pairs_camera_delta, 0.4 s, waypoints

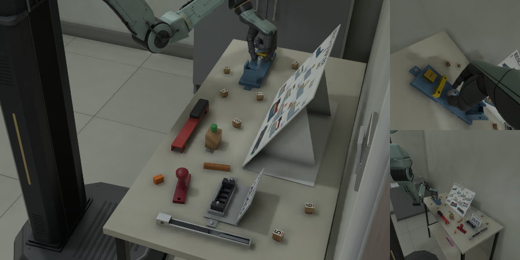R 227 -253 1799, -6 92 38, 92 19 -34, 12, tips 19 35 148, 20 78 150, 8 52 85, -13 49 76. Base. Camera 911, 2 -80 -60

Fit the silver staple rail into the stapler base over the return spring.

position x=+0 y=-3 z=-2 grip=+3 thumb thumb_x=+0 thumb_y=-2 thumb_z=+1 index index_x=+0 index_y=+1 index_z=+0 middle middle_x=-1 middle_y=+0 middle_z=+4 ring ring_x=+0 ring_y=-1 ring_z=+4
